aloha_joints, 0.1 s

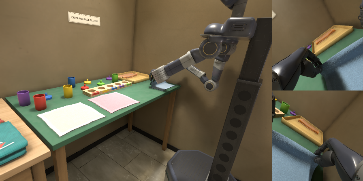R joints 18 12 -11 101 11 -56 -7, 567 -234 77, 35 4 -94, 94 0 35, 8, tips 12 37 125, 22 51 126, 4 69 125, -13 53 121, -28 55 109. L joints 13 54 -87 86 -2 -74 82, 566 -32 76, 35 -4 -94, -94 0 -35, 4, tips 15 -35 125, 21 -53 125, 4 -54 126, -13 -47 122, -27 -49 109. Torso joints 575. Base. Camera -140 1089 417, 59 -74 -33, -77 -64 7
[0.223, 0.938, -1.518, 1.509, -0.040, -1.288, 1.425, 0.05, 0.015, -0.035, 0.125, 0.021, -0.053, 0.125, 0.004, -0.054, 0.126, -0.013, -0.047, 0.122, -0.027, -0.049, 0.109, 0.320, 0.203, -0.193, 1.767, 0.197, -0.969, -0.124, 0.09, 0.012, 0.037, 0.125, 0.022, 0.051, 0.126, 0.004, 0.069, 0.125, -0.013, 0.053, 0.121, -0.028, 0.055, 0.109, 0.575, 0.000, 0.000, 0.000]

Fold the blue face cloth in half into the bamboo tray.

[0.201, 0.961, -1.505, 1.422, -0.009, -1.221, 1.422, 0.01, 0.015, -0.038, 0.124, 0.021, -0.052, 0.125, 0.004, -0.054, 0.125, -0.013, -0.047, 0.122, -0.027, -0.049, 0.109, 0.308, 0.253, -0.196, 1.681, 0.197, -0.942, -0.113, 0.00, 0.015, 0.043, 0.124, 0.021, 0.047, 0.124, 0.004, 0.068, 0.125, -0.013, 0.053, 0.121, -0.028, 0.055, 0.109, 0.576, 0.000, 0.000, 0.000]
